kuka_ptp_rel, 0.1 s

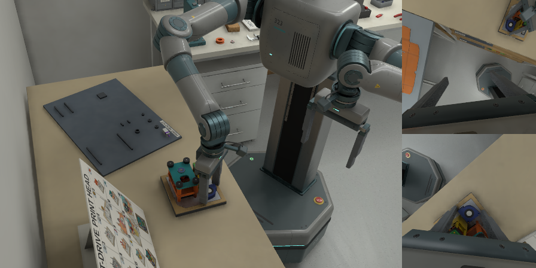R joints 97 -1 -112 73 -76 71 146, 634 98 35, 0 1 -100, 97 26 0, 74. L joints 109 66 -87 125 108 -102 61, 454 348 250, 0 0 -100, 0 -100 0, 128. Torso joints 647. Base. Camera 1342 647 1043, -58 -49 -66, -67 74 4

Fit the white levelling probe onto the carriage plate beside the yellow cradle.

R: PTP_REL {A1 0.39, A2 0.12, A3 0.20, A4 0.24, A5 0.23, A6 0.27, A7 0.06}
